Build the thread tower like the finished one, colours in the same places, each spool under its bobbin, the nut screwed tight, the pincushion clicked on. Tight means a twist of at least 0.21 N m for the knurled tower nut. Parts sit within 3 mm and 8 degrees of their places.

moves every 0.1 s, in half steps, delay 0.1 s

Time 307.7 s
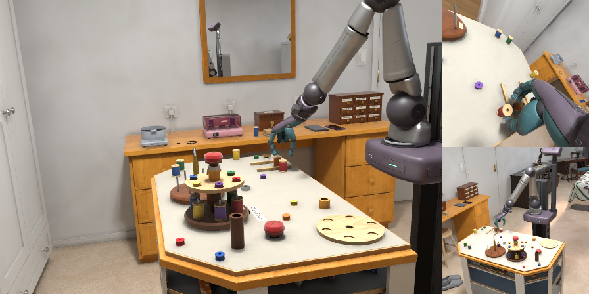C513 R551586594500600500416500554041t515519624i524575625m506575626r490541566l479539559e617463550

hold
R502500500
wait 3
R500518500
R500536500
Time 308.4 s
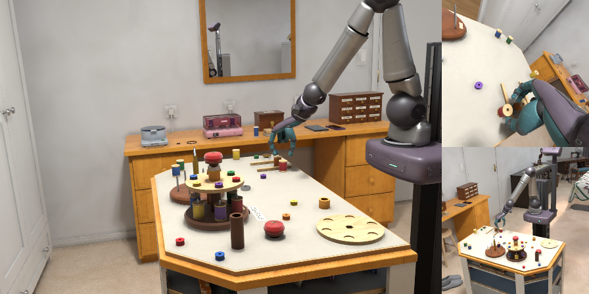C513 R551586594500600500416500554041t515519624i524575625m506575626r490541566l479539559e617463550

R500544500
R500536500
R502524502
R502514502
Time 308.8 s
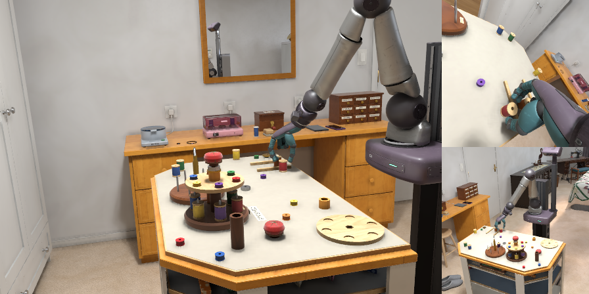C513 R550592593501600500416501554041t515519624i524575625m506575626r490541566l479539559e607467544

hold
hold
R502500500
Rt500505500i500495500m500494499
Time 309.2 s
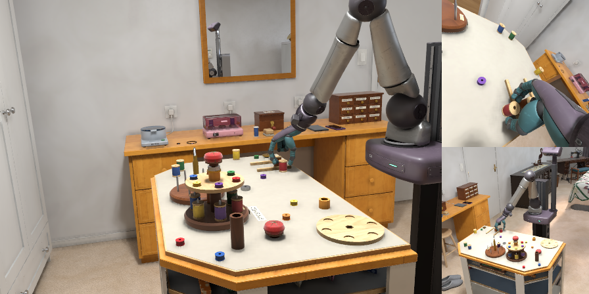C513 R550594593500600500416500554041t515519624i524575625m506575626r490541566l479539559e604469542

Rt500511500i500489500m500488499
Rt500511500i500489500m500489500
Rt500502500i500499500m500499500
R502500502t500505499i499500500m500499499r500500498l500500498
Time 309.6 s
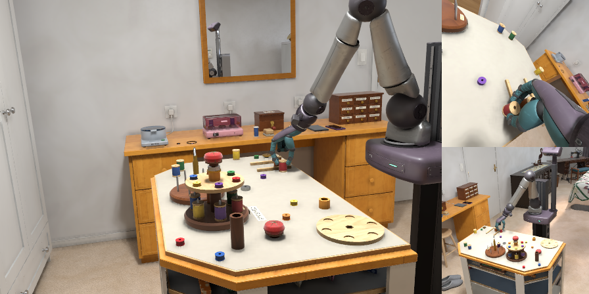C513 R550594593500600500416500554024t515526624i524565625m506566626r490541566l479539559e603469542

Rt501511497i499498499m500496498r500500497l501500497
R502496500t501512497i499496499m499494498
R496478496t501512497i500494499m499492498r500500497l501501497
R484456490t500507498i500496499m500493498r500500497
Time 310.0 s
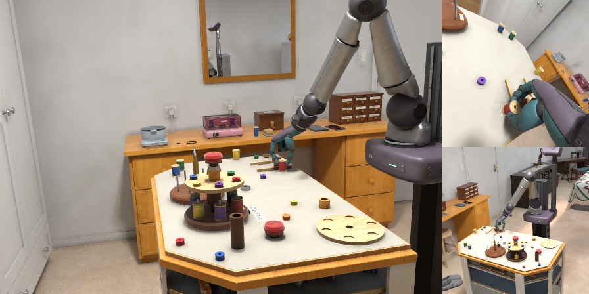C513 R550594593501600500416500554023t516529624i523566625m506567625r490541563l479539557e604469542

R462440478500498500500m500494498l500501498
R438434467500498502500r500500497l500500498
R419440455l500500498
R405450445500498500500
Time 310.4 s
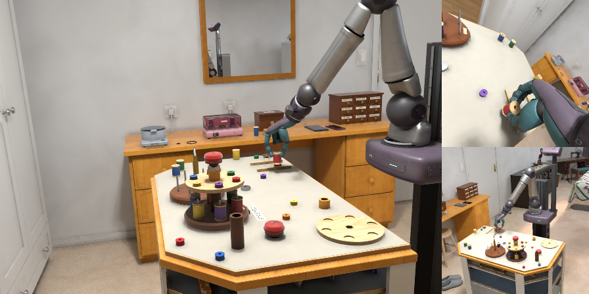C513 R543584589500600500416500554023t515528624i524565625m506566625r490541559l479540554e614464550

R401464439500496500500r500501498l500501498
R397472437
R397476437500496500500
R395478437r499501499l500501499
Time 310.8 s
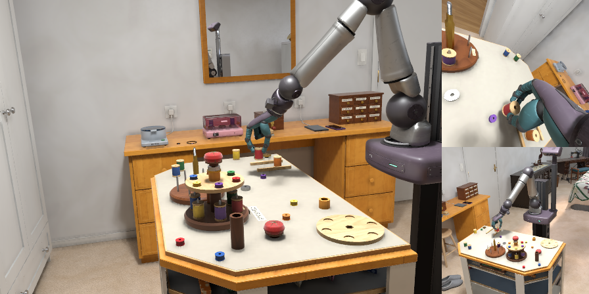C513 R526578579500600500415500552023t515528624i524565625m506566625r490541557l478541552e613464554

R397482437498496502500
R397484437
R397486439500496502500
R397486439
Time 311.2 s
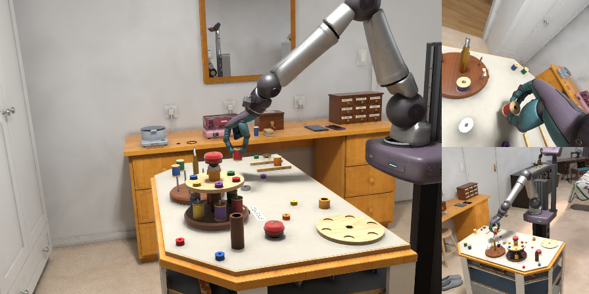C513 R508575568500600500414500551023t515528624i524565625m506566625r490542556l478542551e604468552

R397488437500496500500
R397490439
R409498447e436546493
R427504457500498502500
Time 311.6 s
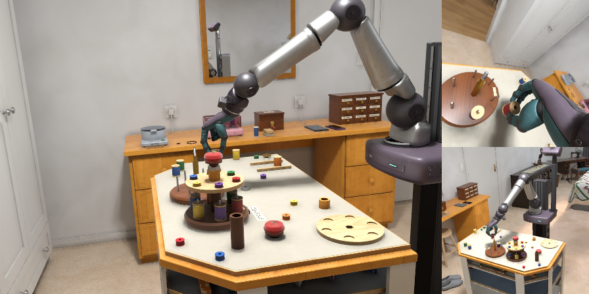C513 R490573557501600500413501549023t515528624i524565625m506566625r490542556l478542551e592475550

R454506473
hold
hold
hold
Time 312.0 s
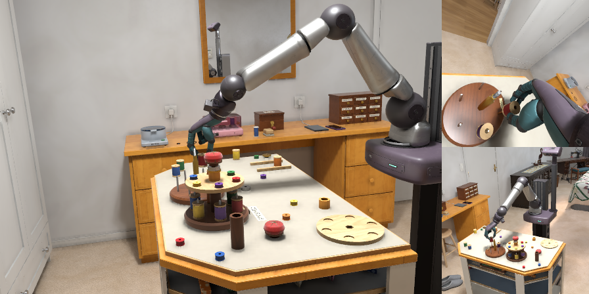C513 R482574553500600500413500548023t515528624i524565625m506566625r490542556l478542551e585480548

hold
R502506498502500500500
R500512496506500498500
R500524496
R500532498
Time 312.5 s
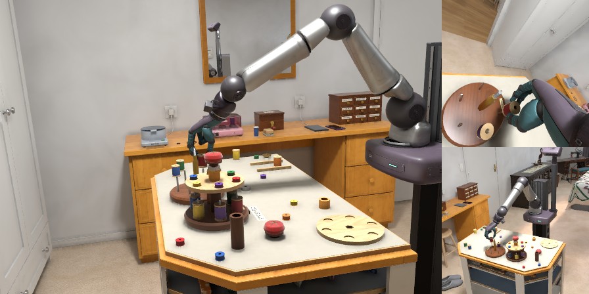C513 R482575552500600501413500549023t515528624i524565625m506566625r490542556l478542551e584481548

R502546502
R504554502t499508498r500501499
R504556502
R502546500
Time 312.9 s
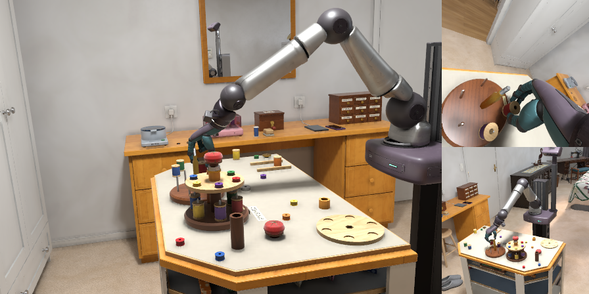C513 R481582552501600503413500548023t515528624i524565625m506566625r490542556l478542551e582484545

R502528502
hold
hold
hold
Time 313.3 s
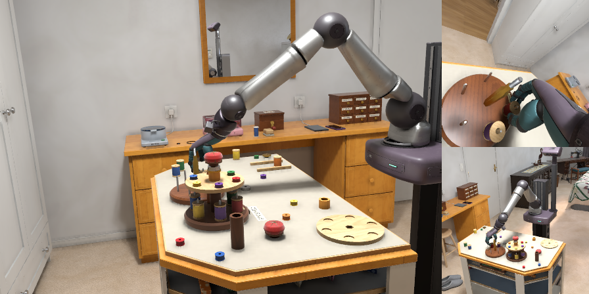C513 R482589552501600503413499548023t515528624i524565625m506566625r490543556l478542551e579486544

Rt500506499i500499500m500496499
Rt500502500m500499500
Rt500499500i500501500m500501500
Rt500497500i500503500m500503500
Rt500495500i500505500m500505500
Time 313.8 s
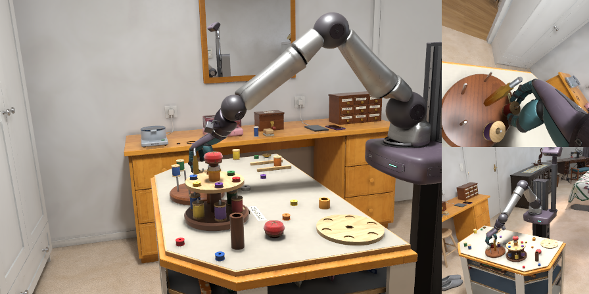C513 R482589552501600503413499548025t514526624i524566625m506567625r490543556l478542551e579486544

Rt500494500i500506500m500506500r500498504l500499504
Ri500505500r500499504l500499503
Rr500498507l501498506
R502496502t501499500l500499503
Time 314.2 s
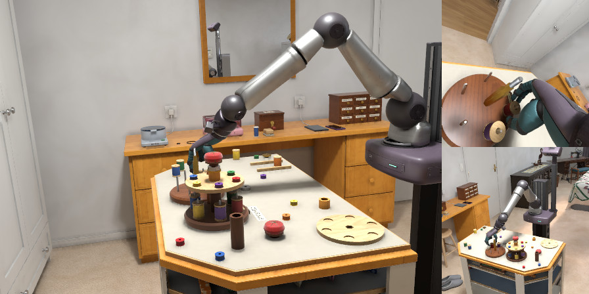C513 R482589552501600503413499548037t514521624i524573625m506573625r490541560l478541554e579486544

R500476506r500500503l500500503
R496456516500498500500t501498500i500502500m500502500r500500502l500500502
R481454548500494500500r500500502
R467470586500492500500r500500502
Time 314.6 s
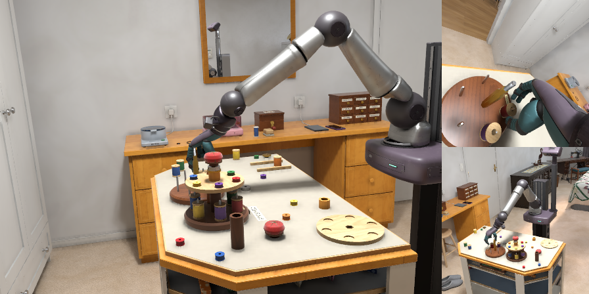C513 R481584553501600503412499548040t515519624i524574625m506575625r490540564l478540558e580485545

R455488613498490500500l501500501
R450496623498488500500r500500501
R450498625498488502500
R452500623498486502500e475544608
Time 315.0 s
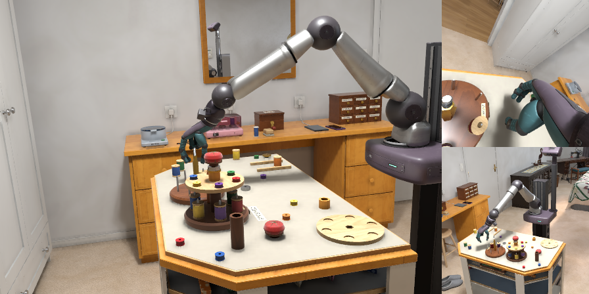C513 R473582572501600502409500542042t515519624i524575625m506575625r490540566l479540559e577487557

R450502623498488502500
R450504623496488502500
R450506623496488500500
R452510619498488500500
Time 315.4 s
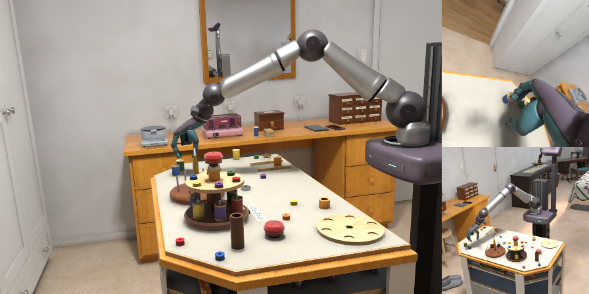C513 R464583593501600501406500535042t515518624i524575625m506575625r490540566l479540559e573495575

R461514603498490502500
R469518582500492502500
R483514550500494502500
hold
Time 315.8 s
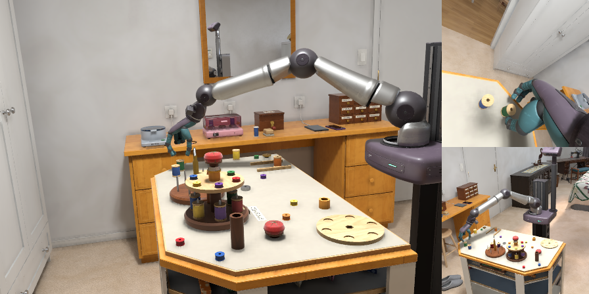C513 R457585610501600500405501530042t515518624i524575625m506575625r490540566l479540559e569509588

R500500506
hold
hold
hold
hold
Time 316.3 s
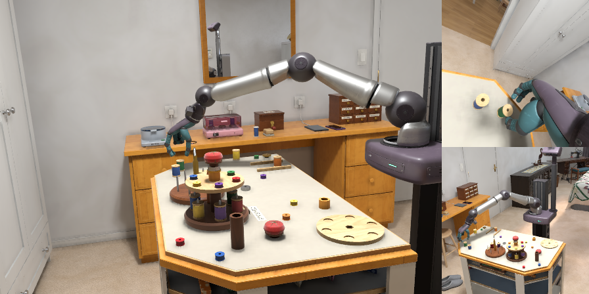C513 R457586612500600500404500529042t515518624i524575625m506575625r490540566l479540559e568512590

R502498498
R502496496
hold
R504496496
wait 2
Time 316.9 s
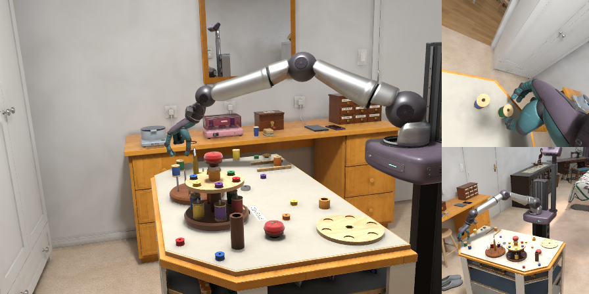C513 R457586611500600500404500529042t515518624i524575625m506575625r490540566l479540559e568512590

hold
R502516500
R502534502
R502544502
R502536500
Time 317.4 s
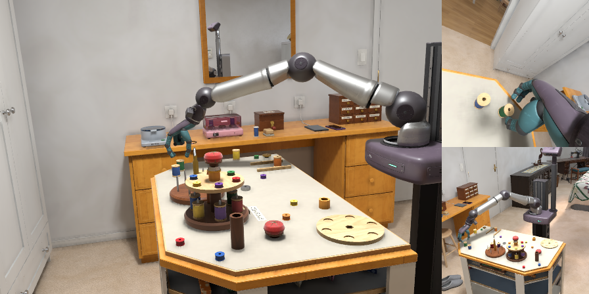C513 R457588611500600500404500529042t515518624i524575625m506575625r490540566l479540559e568513590

R502526498
R502514498
hold
hold
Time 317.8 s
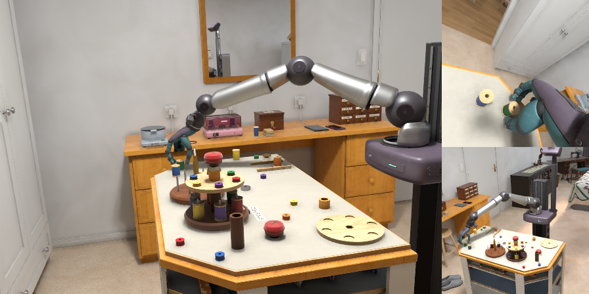C513 R457594612500600500404500529042t515518624i524575625m506575625r490540566l479540559e567515590

Rt500505500i500495500m500494500
Rt500511500i500489500m500488500
Rt500511500i500489500m500489500
Rt500502500i499500500m500499500
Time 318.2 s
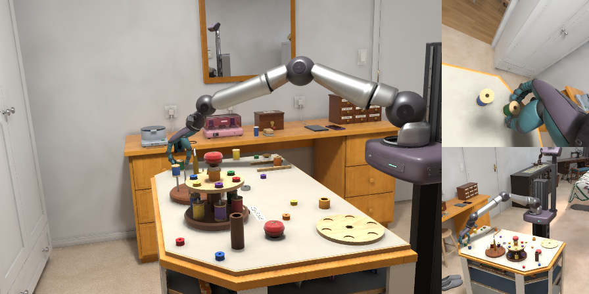C513 R457594612500600500404500529032t515523624i524570625m506570625r490540566l479540559e567515590

Rt500505499i499500500m500498499r500500498l500500499
Rt501511497i499497499m500496498r500500497l500500497
R502494498t501512497i500494499m500494498
R504476492500498500500t501512497i500493498m500492497r500500497l501501498
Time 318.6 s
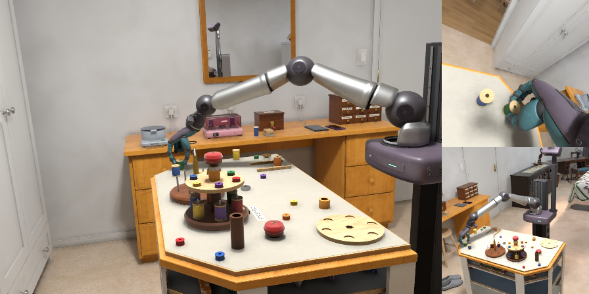C513 R457594612500600500404500529023t516528624i523567625m506567625r490540564l479540558e567515590

R504452482500494500500t500511497r500500497l501501498
R509434458500484500500l501501498
R515430432500472500500t501512497i499495499r500500497l500500498
R519436408500464500500l500500498
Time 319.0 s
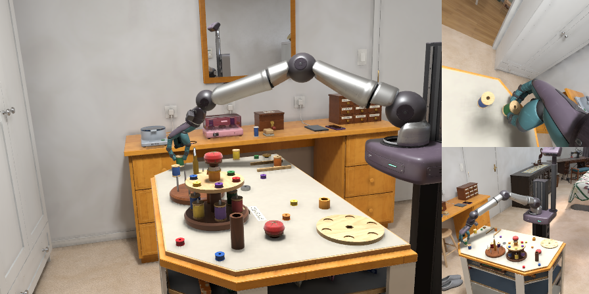C513 R457588609500600500403500525022t515529624i524565625m507566625r490540561l479541555e568512590

R521448396500460500500e526460504
R521460390498458500500r500501497l500501498e520470504
R521468390498456500500e516478504
R521474390498456500500e510484500
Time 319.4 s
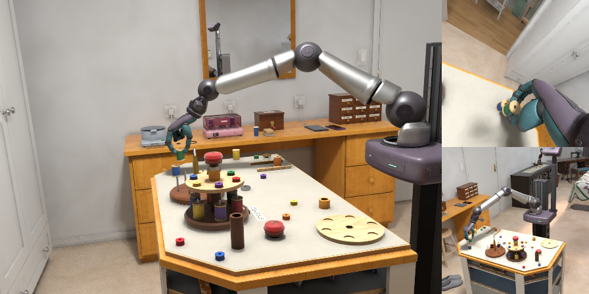C513 R460579592500600500400500503022t516529624i524565625m507566625r490541558l479541553e573504590

R519478392500456500500e506490500
R519480392500456500500r500501499l500500499
R521482392500456500500
R521486390498458500500
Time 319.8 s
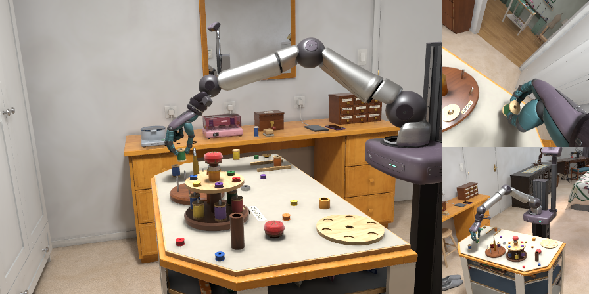C513 R463575574500600500403500477022t516529624i524565625m507566625r490541557l478542551e575501590

R521490392498458500500
R519496406498464500500
R515502424500470500500
R511504454500482500500
